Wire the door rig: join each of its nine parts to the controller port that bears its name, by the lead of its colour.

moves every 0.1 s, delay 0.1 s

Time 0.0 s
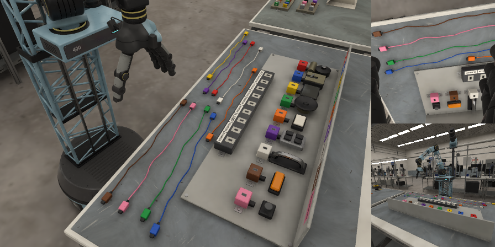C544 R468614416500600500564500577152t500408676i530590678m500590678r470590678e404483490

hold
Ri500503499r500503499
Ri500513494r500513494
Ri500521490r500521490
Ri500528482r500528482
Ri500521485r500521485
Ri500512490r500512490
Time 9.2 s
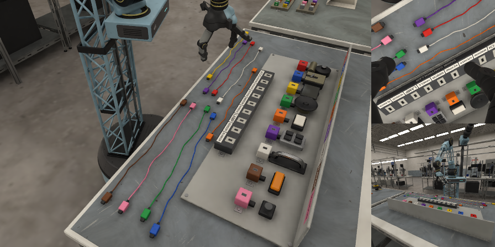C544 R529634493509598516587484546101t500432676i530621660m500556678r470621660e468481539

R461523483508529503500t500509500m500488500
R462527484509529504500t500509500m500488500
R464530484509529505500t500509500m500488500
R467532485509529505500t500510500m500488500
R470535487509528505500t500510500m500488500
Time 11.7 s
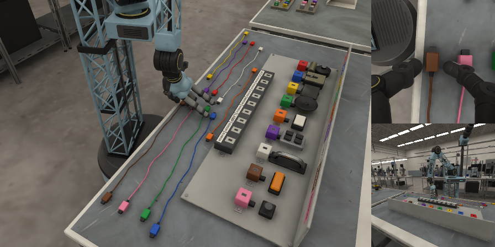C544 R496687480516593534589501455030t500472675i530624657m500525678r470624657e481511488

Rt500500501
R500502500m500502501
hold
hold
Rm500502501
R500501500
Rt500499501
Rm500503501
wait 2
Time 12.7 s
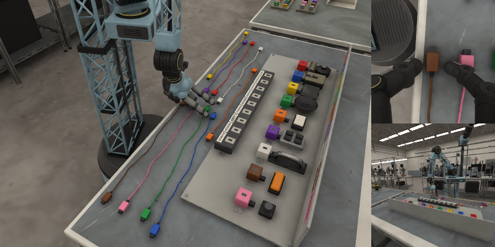C544 R495687480516593534589502455030t500472676i530624657m500526678r470624657e481512488

Rt500504500m500497500
Rt500506500m500495500
hold
Rt500506500m500495500
Rt500506500m500495500
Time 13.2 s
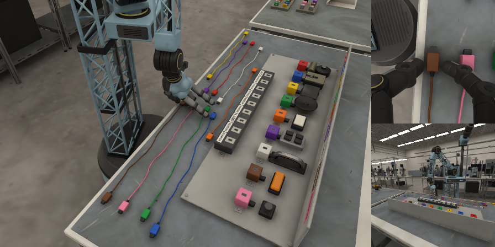C544 R495687480516593534589502455023t500475676i530624657m500522678r470624657e481511488

Rt500506500m500495500
Rt500506500m500495500
Rt500504499m500496499
Rt500508497i500496504m500489496r500496504
Rt500512494i500493506m500482492r500493506
Rt500513494i500493506m500481491r500493506
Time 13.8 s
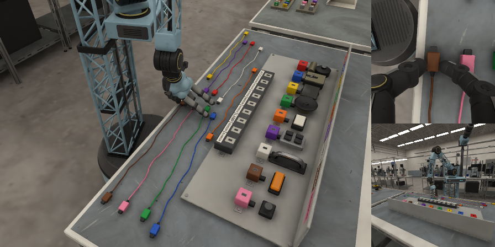C544 R495687480515593534589502455017t500479677i530624657m500518679r470624657e481511488

Rt500514495i500492506m500480492r500492506
Ri500492506r500492506
Ri500492506r500492506
Ri500492505r500492505
Ri500492505r500492505
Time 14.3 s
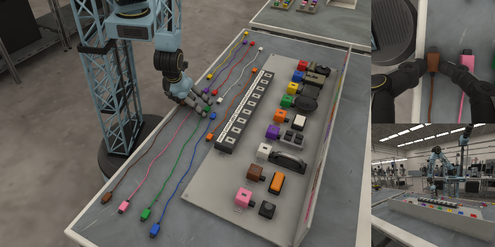C544 R495687480516593534589502455014t500480676i530612667m500517678r470613667e481512488

Ri500493504r500492505
Ri500492504r500492505
hold
Ri500494503
R500501501i500494503
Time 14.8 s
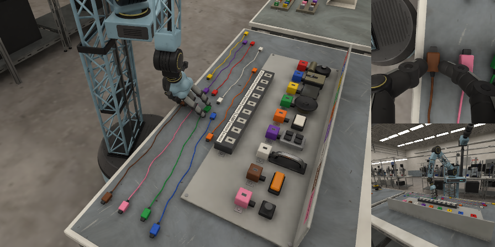C544 R495687480516593534589501455014t500480676i530601673m500517678r470607671e481511488

R500494500
R501485500
R504470495500500500500t500512496i500498501m500483493r500496502
R508459488500500498500t500508497i500498501m500489496r500497501
R515458475500500495500t500507497i500499500m500490496
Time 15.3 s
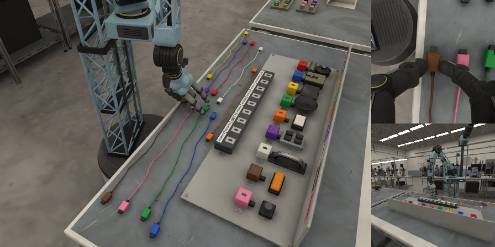C544 R496683480516593534589501455014t500480676i530595676m500517678r470602674e480507492

R521466464501501493500t500508497m500488496r500497501
R527479455502501492500t500510497m500485495r500496501
R530490452502501491500t500511496m500483494
R531499450501501490500t500512496m500482493r500497501e501521473
R531502450501502490500t500513495m500480492
